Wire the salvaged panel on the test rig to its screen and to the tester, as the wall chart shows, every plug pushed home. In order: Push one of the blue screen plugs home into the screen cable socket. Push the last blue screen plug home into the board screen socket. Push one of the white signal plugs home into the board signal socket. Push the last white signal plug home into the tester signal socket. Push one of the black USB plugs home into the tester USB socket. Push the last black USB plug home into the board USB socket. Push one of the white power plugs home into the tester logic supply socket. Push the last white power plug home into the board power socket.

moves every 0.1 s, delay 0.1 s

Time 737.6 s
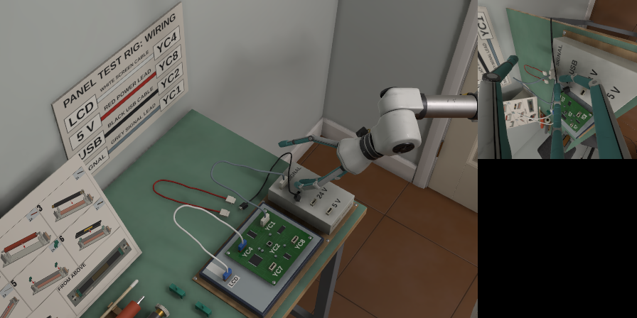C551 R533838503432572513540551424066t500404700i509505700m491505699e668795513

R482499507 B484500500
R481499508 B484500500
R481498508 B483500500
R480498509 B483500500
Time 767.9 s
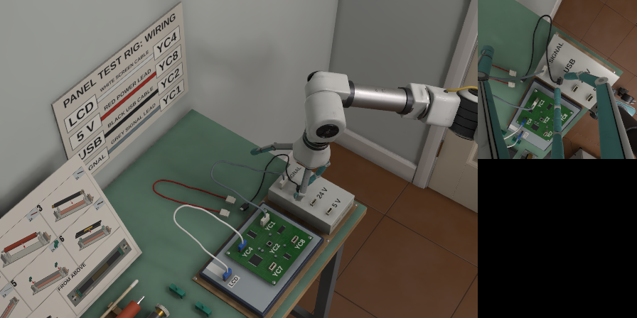C551 R531840500488598513579518441105t500368682i519511700m481511700e625787506

hold
R499499500497497498500
R499499501494494496500
R498499502492491494500
R498500502491490493500
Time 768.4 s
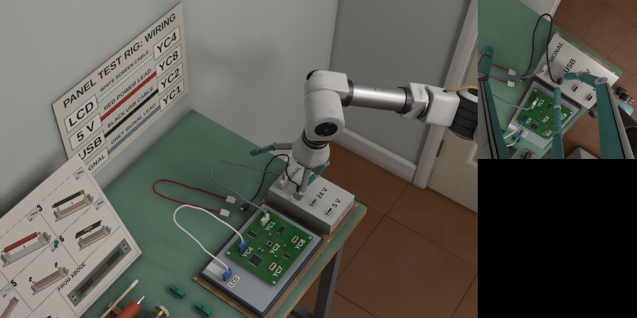C551 R531840500490599510581514444104t500368682i519511700m481511700e624786506

R497500501490490493500
R497500501490490493500
R497499501490490493500
R498500502491490493500
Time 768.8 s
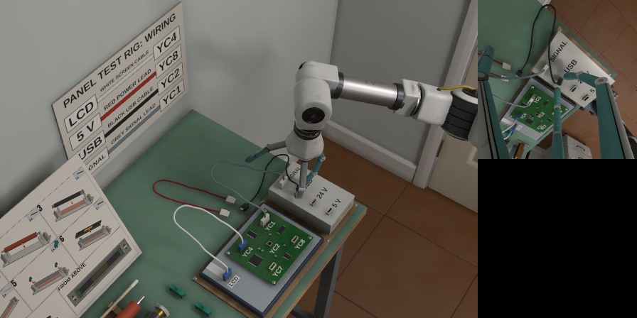C551 R530840500497600498588501452104t500368682i519511700m481511700e619785505

R497500501490490493500
R497500501491491493500
R498500500493493495500
hold
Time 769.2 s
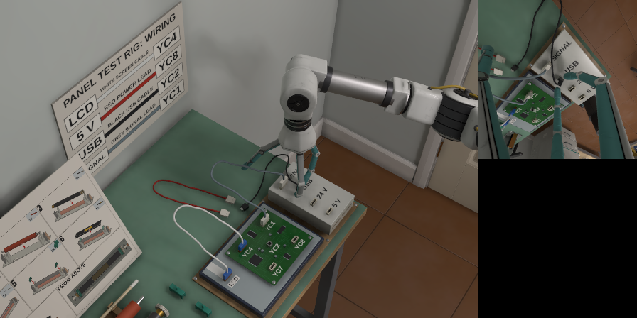C551 R530841500506599487592490462104t500368682i519511700m481511700e613783503

hold
R501498498
hold
hold
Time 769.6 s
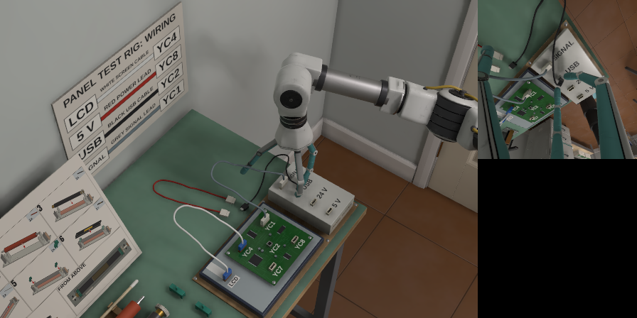C551 R530841500507599485593488465104t500368682i519511700m481511700e613783502

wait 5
Ri490494500m509495500
hold
hold
Rm504498499
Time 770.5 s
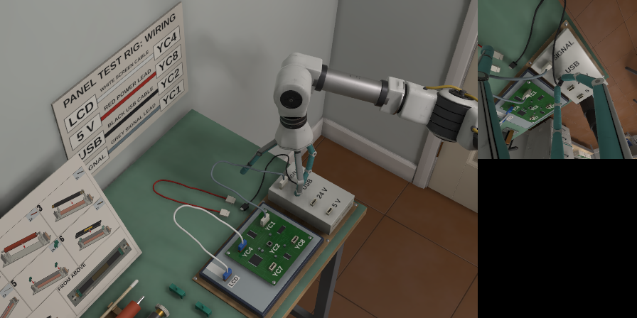C551 R530841500507599485593488464094t500368682i512506700m488507700e613783502

Ri495498498m506497498
Ri492498497m509496497
Ri490498496m511496497
Ri488499496m513496496
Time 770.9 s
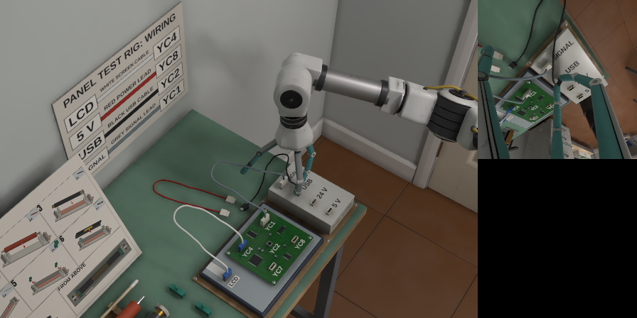C551 R530841500507599485593488464092t500368682i511505700m488505700e613783502

Ri487499496m514498496
Ri485499496m515499496
hold
hold
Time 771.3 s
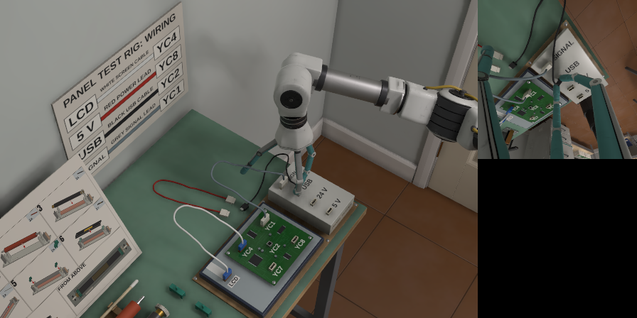C551 R530841500507599485593488464091t500368682i511506700m489504700e613783502

R501497499
R501495499500501500500e502493503
R502494499500505502500e509493507
R503495500501510505500
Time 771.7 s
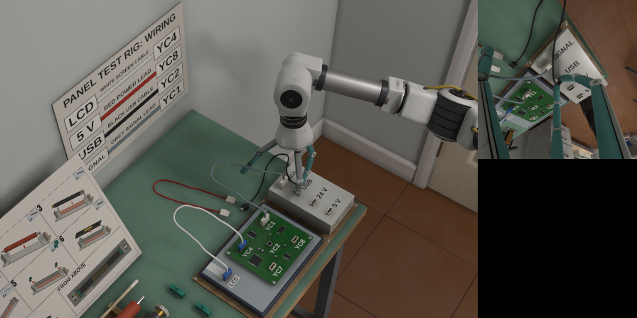C551 R530840500507599485593488464091t500368682i511507700m489504700e613782503

R505497500501514507500
R505498500500516508500
R505498499500516508500
R505498499500517508500
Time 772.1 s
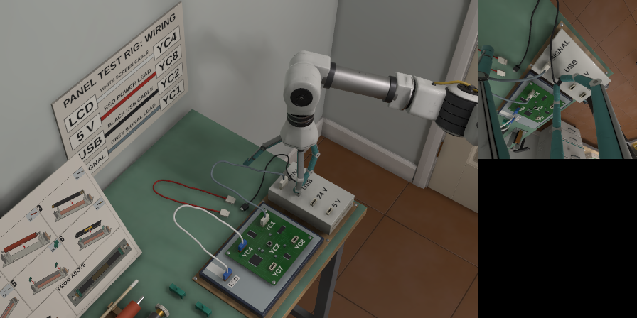C551 R531839501498599486587494451092t500368682i511507700m489504700e621783506

R506499499500517508500
R505499499500516508500
R504499499500511505500
R502498499500506503500
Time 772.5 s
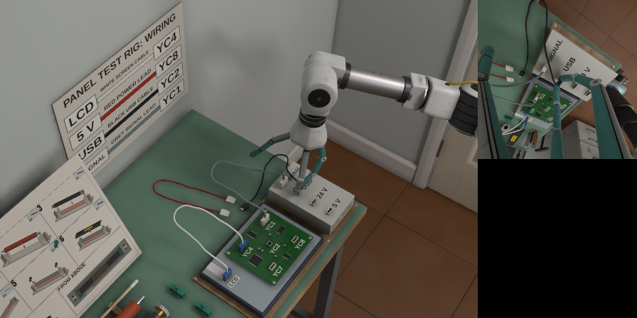C551 R531839501487598487577502437092t500368682i511507700m489504700e629785508

hold
hold
hold
hold
hold
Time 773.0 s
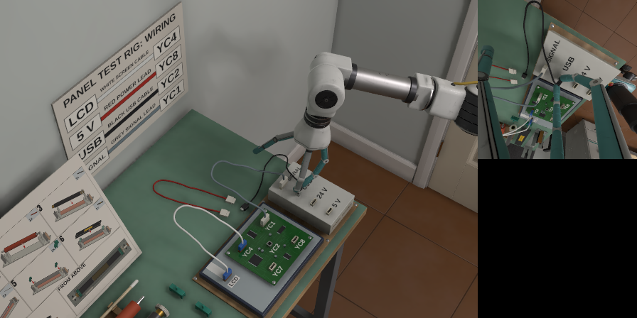C551 R531839501485598488575503434092t500368682i511507700m489504700e630786508

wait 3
R500499498500498501500
R500499498501495502500
R500499498501492503500
R501499499501491503500
hold
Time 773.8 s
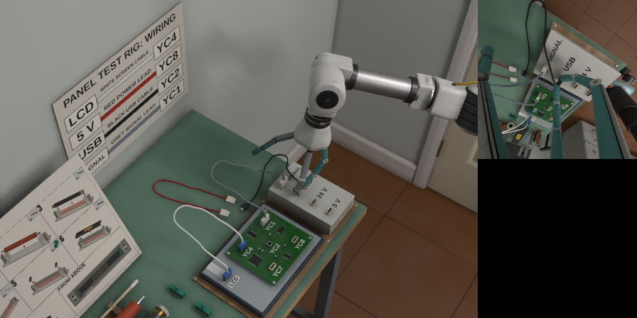C551 R531839501484598487579505439091t500368682i511507700m489504700e630786508

R501500499
hold
R500501498
hold
